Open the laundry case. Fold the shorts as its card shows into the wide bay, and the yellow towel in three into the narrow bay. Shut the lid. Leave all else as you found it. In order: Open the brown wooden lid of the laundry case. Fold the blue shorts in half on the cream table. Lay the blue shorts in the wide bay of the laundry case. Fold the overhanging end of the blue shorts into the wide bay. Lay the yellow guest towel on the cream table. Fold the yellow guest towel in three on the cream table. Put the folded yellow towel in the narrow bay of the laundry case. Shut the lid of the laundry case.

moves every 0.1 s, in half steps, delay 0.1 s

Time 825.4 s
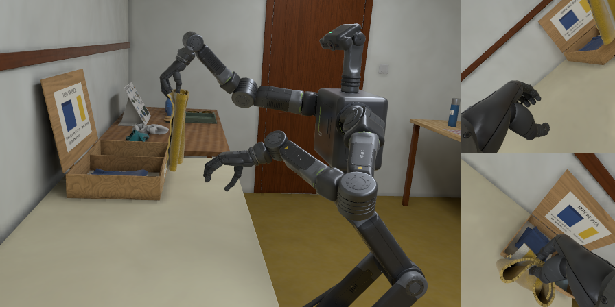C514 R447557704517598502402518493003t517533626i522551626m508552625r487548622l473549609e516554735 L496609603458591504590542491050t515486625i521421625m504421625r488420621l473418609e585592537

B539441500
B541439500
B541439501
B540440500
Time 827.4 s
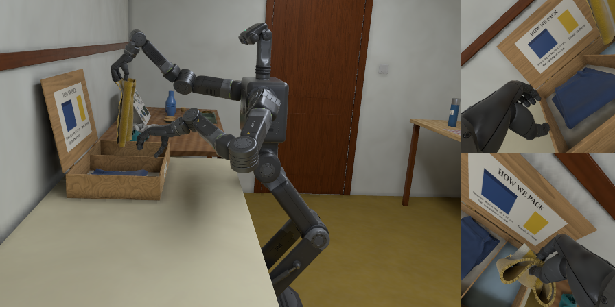C514 R381558790518598502402518492003t517533626i522551626m508551625r487548622l473549609e451554819 L431609688458591504590542491050t515486625i521421625m504421625r488420621l473418609e520592621

hold
hold
hold
hold
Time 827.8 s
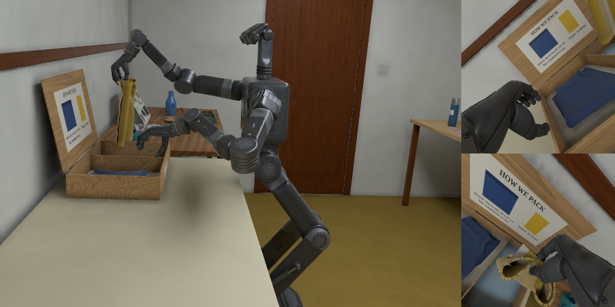C514 R381558789518598502402518492003t517533626i522551626m508551625r487548622l473549609e451554819 L431609687458591504590542491050t515486625i521421625m504421625r488420621l473418609e520592621

hold
hold
hold
hold
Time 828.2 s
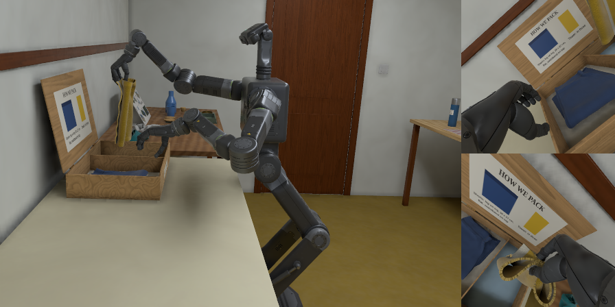C514 R381558789518598502402518492003t517533626i522551626m508551625r487548622l473549609e451554819 L431609687458591504590542491050t515486625i521421625m504421625r488420621l473418609e520592621

hold
hold
hold
hold
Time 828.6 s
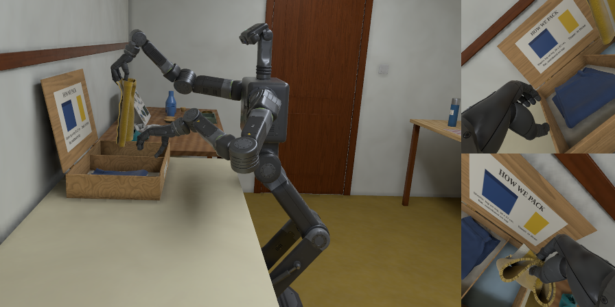C514 R381558789518598502402518492003t517533626i522551626m508551625r487548622l473549609e451554819 L431609687458591504590542491050t515486625i521421625m504421625r488420621l473418609e520592621

hold
hold
hold
hold
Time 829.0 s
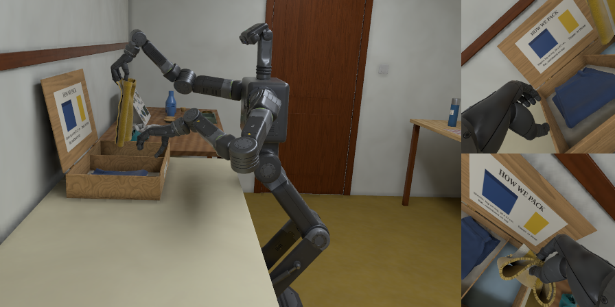C514 R381558789518598502402518492003t517533626i522551626m508551625r487548622l473549609e451554819 L431609687458591504590542491050t515486625i521421625m504421625r488420621l473418609e520592621

hold
hold
hold
hold
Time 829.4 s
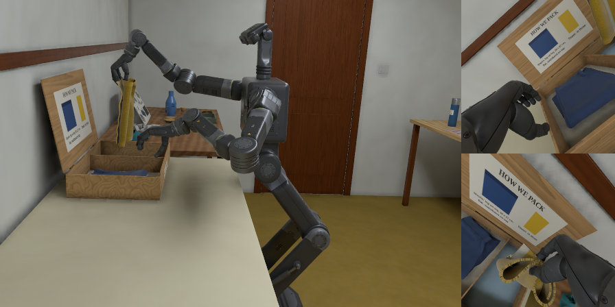C514 R381558789518598502402518492003t517533626i522551626m508551625r487548622l473549609e451554819 L431609687458591504590542491050t515486625i521421625m504421625r488420621l473418609e520592621

hold
hold
hold
hold
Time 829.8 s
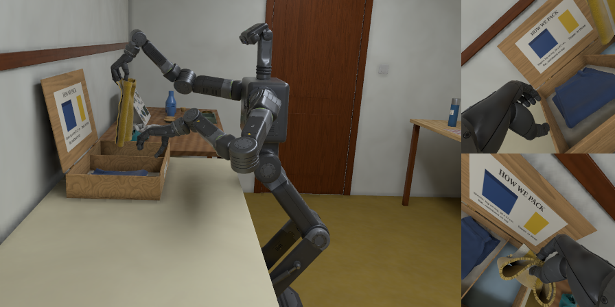C514 R381558789518598502402518492003t517533626i522551626m508551625r487548622l473549609e451554819 L431609687458591504590542491050t515486625i521421625m504421625r488420621l473418609e520592621

hold
hold
hold
hold
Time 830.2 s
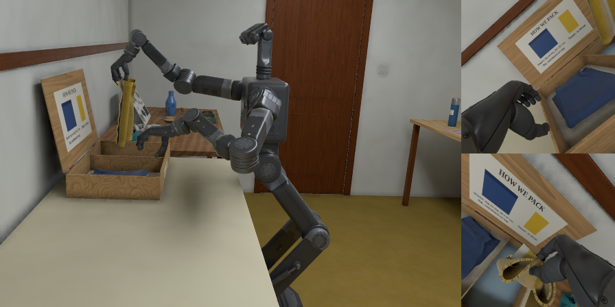C514 R381558789518598502402518492003t517533626i522551626m508551625r487548622l473549609e451554819 L431609687458591504590542491050t515486625i521421625m504421625r488420621l473418609e520592621

hold
hold
hold
hold
